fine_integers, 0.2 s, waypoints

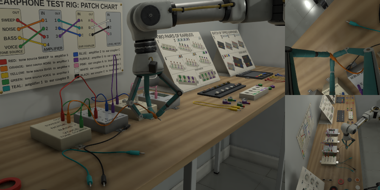R 530 -328 38, -12 -2 -99, 94 32 -12, 10, tips 0 -15 165, 9 4 165, -9 4 165. Base. Camera 67 282 318, 62 -75 -25, -77 -64 0
52958,-32754,3793,-17767,-24813,1385,1031,0,-1548,16465,893,401,16545,-852,394,16545,0,0,0

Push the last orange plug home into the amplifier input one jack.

56453,-31737,9136,-17477,-25850,-477,0,0,-771,16059,-113,-81,16002,166,-131,15978,0,7,-1
